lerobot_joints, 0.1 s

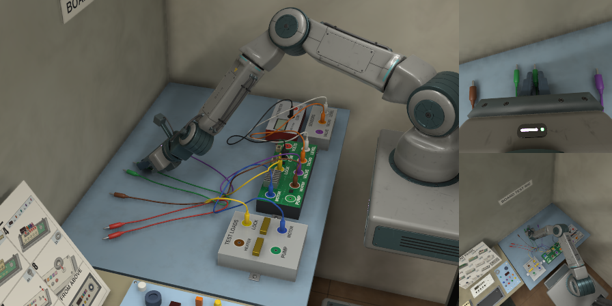R joints 26 77 38 86 -147 41 -57, 776 -43 15, 75 -18 -64, -24 -97 -1, 11. Torso joints 607. Base. Camera 214 1172 1008, 21 -78 -58, -96 -26 1
{"j1.pos": 25.9, "j2.pos": 77.4, "j3.pos": 38.1, "j4.pos": 86.4, "j5.pos": -147.1, "j6.pos": 40.8, "j7.pos": -57.0, "grip.pos": 10, "t1.pos": 606.5, "forward.pos": 0.0, "left.pos": 0.0, "turn_left.pos": 0.0}

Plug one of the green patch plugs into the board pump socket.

{"j1.pos": 25.5, "j2.pos": 72.8, "j3.pos": 38.4, "j4.pos": 87.9, "j5.pos": -137.2, "j6.pos": 38.9, "j7.pos": -62.7, "grip.pos": 0, "t1.pos": 607.4, "forward.pos": 0.0, "left.pos": 0.0, "turn_left.pos": 0.0}
